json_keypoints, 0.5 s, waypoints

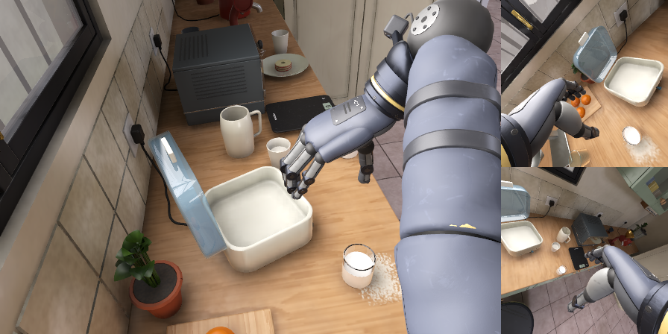R 373 -25 1390, 0 0 -100, 100 0 0, 96, tips 15 -12 123, 21 106 124, 4 106 125, -13 107 122, -28 104 102. L 394 327 1200, 0 0 -100, -81 -59 0, 79, tips 15 0 125, 21 -94 126, 4 -94 125, -12 -95 122, -28 -95 107. Camera 230 655 1548, 52 -54 -66, -78 -61 -11
{"right": {"points": [373.0, -24.7, 1510.1, 315.0, -24.7, 1390.1, 431.0, -24.7, 1390.1], "thumb": [14.9, -12.0, 123.1], "index": [21.1, 105.6, 124.2], "middle": [3.9, 106.3, 125.3], "ring": [-12.6, 106.7, 121.6], "little": [-28.2, 104.3, 102.2]}, "left": {"points": [393.9, 327.1, 1320.3, 354.0, 298.1, 1200.2, 434.2, 356.2, 1200.3], "thumb": [15.1, -0.2, 124.6], "index": [21.0, -94.1, 125.7], "middle": [4.1, -94.3, 125.3], "ring": [-12.4, -94.7, 121.6], "little": [-27.7, -95.4, 106.9]}}

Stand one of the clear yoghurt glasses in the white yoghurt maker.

{"right": {"points": [372.6, -25.0, 1510.2, 314.5, -25.0, 1390.2, 430.5, -25.0, 1390.2]}, "left": {"points": [357.5, 269.4, 1167.4, 341.2, 222.5, 1047.4, 373.4, 316.4, 1047.4], "thumb": [15.3, 0.7, 124.4], "index": [20.9, -94.2, 125.7], "middle": [4.0, -94.1, 125.3], "ring": [-12.5, -94.5, 121.6], "little": [-27.6, -94.7, 107.5]}}
